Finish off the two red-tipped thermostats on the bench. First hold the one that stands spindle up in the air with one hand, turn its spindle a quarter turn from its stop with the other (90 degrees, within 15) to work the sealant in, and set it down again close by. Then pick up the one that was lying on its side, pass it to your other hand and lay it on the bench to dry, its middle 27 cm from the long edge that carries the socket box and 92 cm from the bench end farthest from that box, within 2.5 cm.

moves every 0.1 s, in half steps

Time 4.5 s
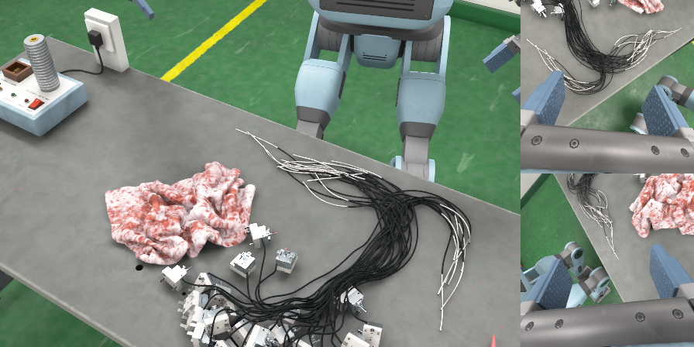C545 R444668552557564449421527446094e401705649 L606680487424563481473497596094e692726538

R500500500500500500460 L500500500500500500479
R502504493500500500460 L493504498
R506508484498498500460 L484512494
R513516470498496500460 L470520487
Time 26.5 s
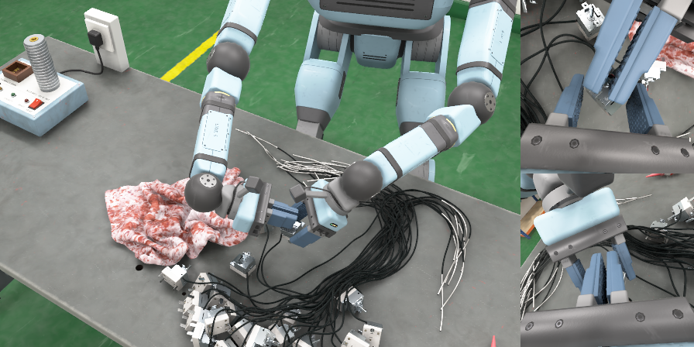C545 R507729447594531487482513402005e471710553 L506741450431572497486491599053e608720522

R500500498502510500500 L500500502498498500500
R500500498502508500500 L500500502498498500500
R500500498500508502500 L500500502498498500500
R500500498500510502500 L500500502500498500500
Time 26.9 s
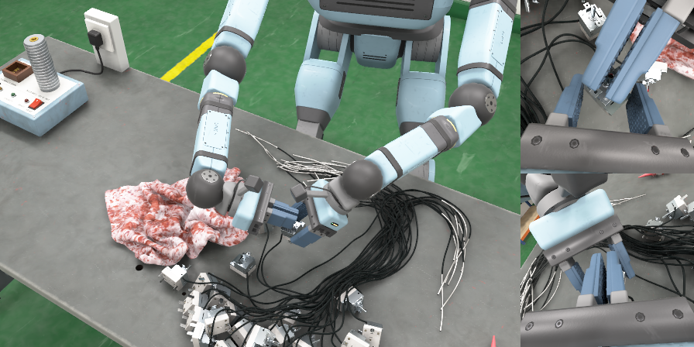C545 R507729447593532481476513404005e469714556 L506741450430572495484492598053e609721522

R499500496500510502500 L498500500500498498500
R497500497502510500500 L498500500498498499500
R500498498502510500500 L499498502498498500500
R500500498500508502500 L500500502498498500500
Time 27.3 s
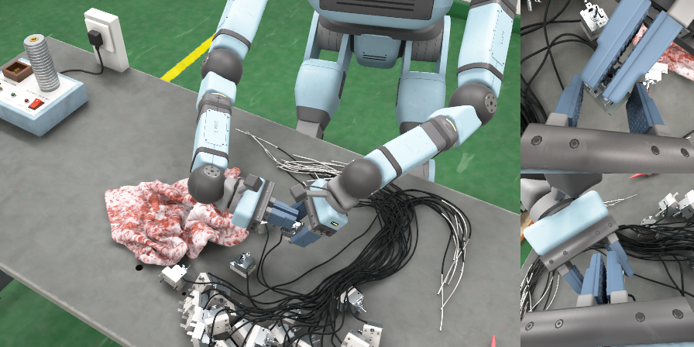C545 R507729447591532475469515406005e467717558 L506741450431572493482492598053e609722522

R500500498500508502500 L500500502500498500500
R500500498502510500500 L500500502500498498500
R500500498500510500500 L499500502498498499500
R500500498500510502500 L499500502498498500500
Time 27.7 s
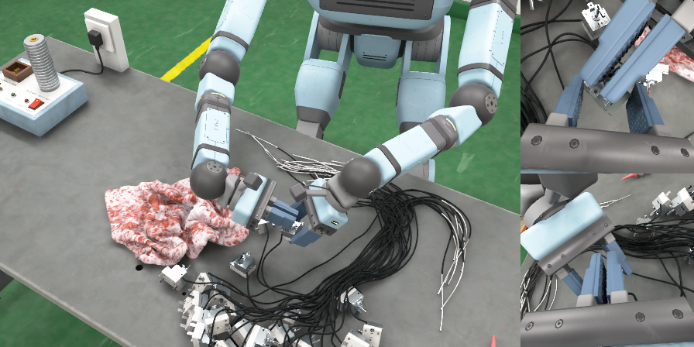C545 R507729447589533469462515409005e465720561 L506741450431572492480493598053e610722523

R500500498502510501500 L500500502500498500500
R499500496502508500500e502512508 L500500502500498500500
R499500496500508500500 L500500502498496500500
R501500498500510502500
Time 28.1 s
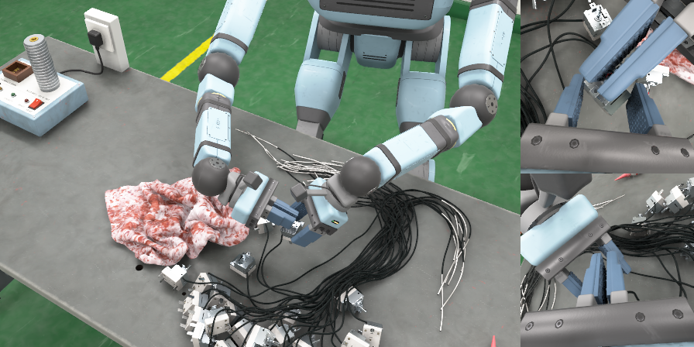C545 R507729446587534464457516411005e464723563 L506741450431572490478493597053e610723523

R500500498500510502500 L500500502500498498500
R499500496500510502500 L500500502500498498500
R499500496500510502500
R500500498500510500500 L499500502498498500500
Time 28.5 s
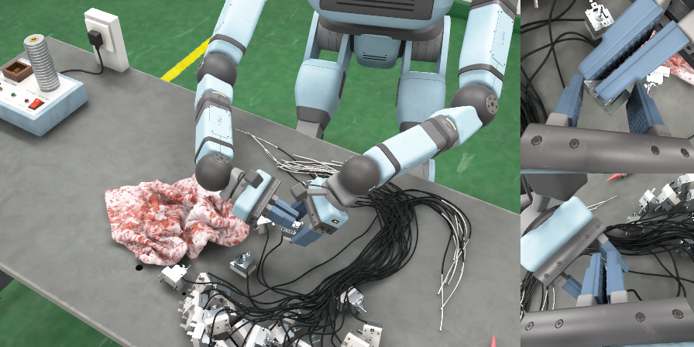C545 R507729446583536458450516415005e462725565 L506741450432572489477493597053e610723523

R500500498500510500500
R499500496500508502500 L500500502500498500500
R501500496500508502500 L500500502500498500500
R499500496500510500500 L500500502500498498500
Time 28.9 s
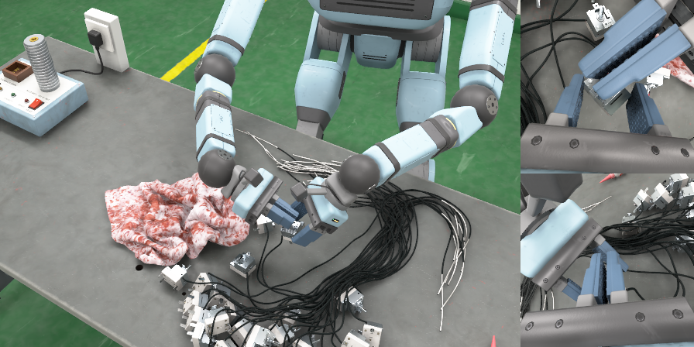C545 R506729446580537453445517418005e461726566 L506741450432572487475493597053e611723523

R500500498500510500500 L501500504500498498500
R500500498500510502500 L499500502498496500500
R499502496500510502500
R499500496500510500500 L500500502
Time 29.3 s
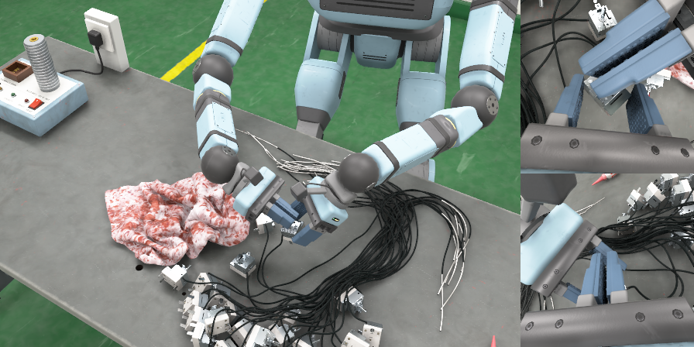C545 R506729446577538448439517422005e460728568 L506741450433572485473494596053e611724523

R499500496500510500500 L500500502500498498500
R499500496500510502500
R500500498500510502500 L501500504500498500500
R500500498500508502500 L501500504500498500500
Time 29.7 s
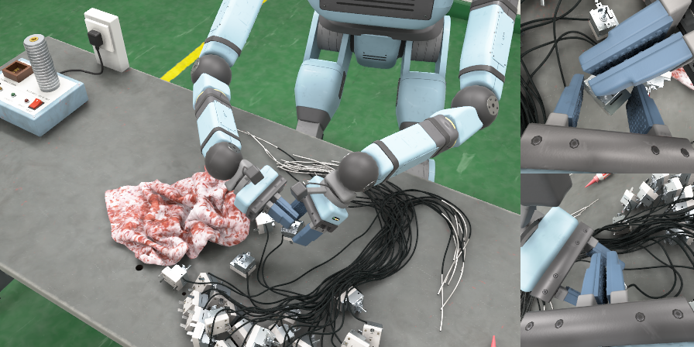C545 R506729446573539443434518427005e458729569 L506741451433573484471494595053e611724523

R499500496500508502500 L499500502500498500500
R499500496500510502500 L499500502500498498500
R499500496500510500500 L500500502500498498500
R499500496500510500500 L500500502498498499500
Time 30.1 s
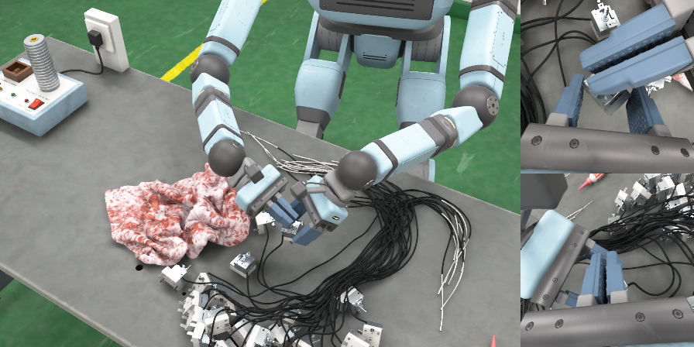C545 R506729446569540439429518432005e457729570 L506741450434573483469494595053e611724523

R499500496500510502500 L500500502498496500500
R499502496500510502500 L499500504
R499500496499510502500 L499500504500498500500
R497500497498510500500
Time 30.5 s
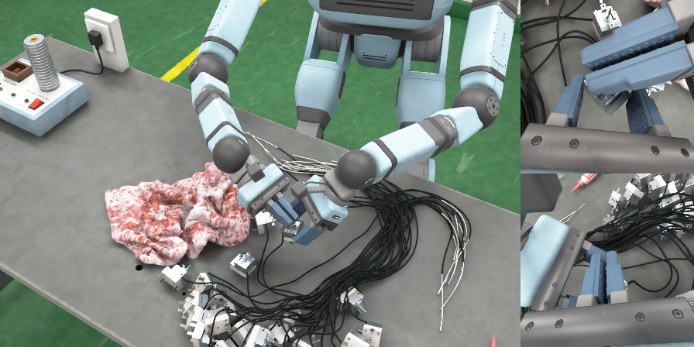C545 R506729445564541435424518437005e456730571 L506741450434573481467495594053e612725523

R499500496500510500500 L499500504500498498500
R499500496500510502500
R499500496500510502500 L500500502500498500500
R499500496500508502500
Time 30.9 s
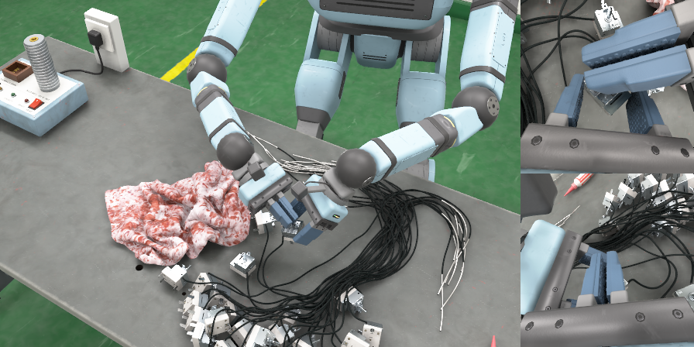C545 R506729445560542432421518442005e455730572 L506741451434573480465495594053e612725524

R499500496499508502500 L499500502500498498500
R497500497498510500510
R499500496498506500508
hold
